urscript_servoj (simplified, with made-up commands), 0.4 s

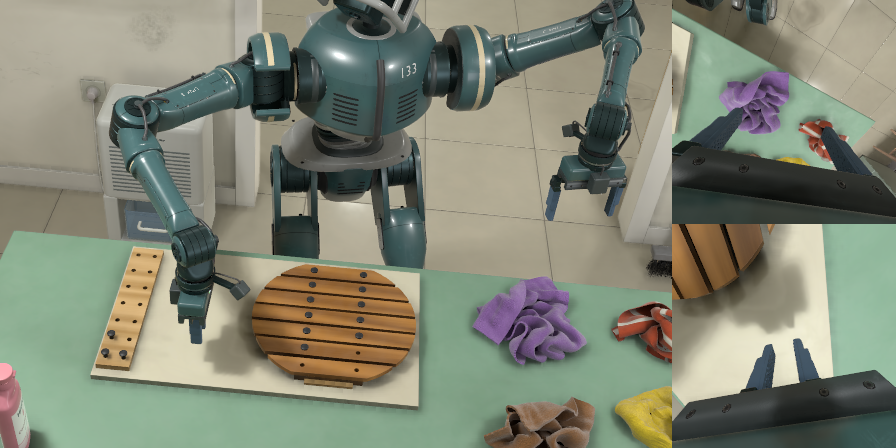R joints 101 59 -113 82 -82 78 -55, 507 -397 855, 0 0 -100, 97 -25 0, 27. L joints -30 129 32 100 122 -80 28, 438 338 1018, 0 0 -100, 0 100 0, 110. Torso joints 323. Base. Camera 1766 -457 2218, -73 18 -66, 18 98 6
right: servoj([1.7611, 1.0270, -1.9643, 1.4276, -1.4350, 1.3530, -0.9560])
right: rq_move(193)
left: servoj([-0.5244, 2.2528, 0.5542, 1.7464, 2.1324, -1.4031, 0.4882])
left: rq_move(0)
set_torso([0.323])
set_base([0.000, 0.000, 0.0000])

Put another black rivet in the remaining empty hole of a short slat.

right: servoj([1.7499, 1.1755, -1.9461, 1.3283, -1.4501, 1.3814, -1.1933])
